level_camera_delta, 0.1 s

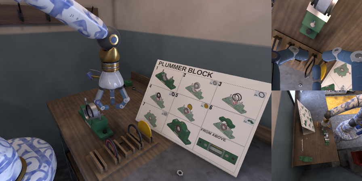R -86 313 506, 0 100 0, 78 1 62, 28, tips 0 -25 133, 18 10 133, -18 10 133. Base. Camera 1292, 0 43 90, 100 -1 0

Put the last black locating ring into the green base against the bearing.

R544501469500500499496t500503500i498499500m502499500
